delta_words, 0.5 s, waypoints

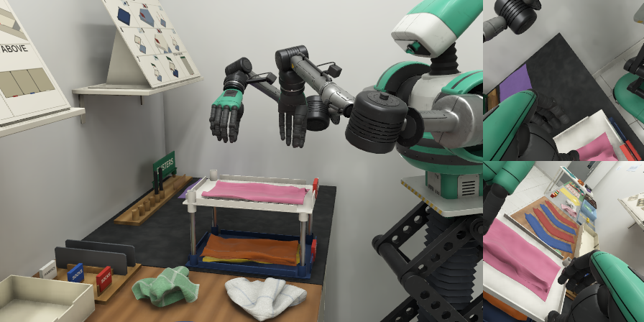R -27 266 1297, -5 99 -16, -22 -17 -96, 39, tips 15 20 124, 21 74 125, 4 74 125, -13 75 122, -28 77 110. L 144 263 1216, -5 97 -23, -20 -23 -95, 40, tips 15 -19 124, 21 -74 126, 4 -75 125, -13 -74 122, -28 -76 109. Base. Camera 556, 0 25 97, 100 0 0

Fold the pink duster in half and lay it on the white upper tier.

R right 63 down 6 near 26 tipnear 3 cw 1 tipleft 1 close 11t501507499i500494499m500495499r500493500l500493500 L left 6 down 5 near 33 tipaway 9 ccw 1 tipright 2 close 11t501493500i500505500m500504500r500506500l500506500 B500500500
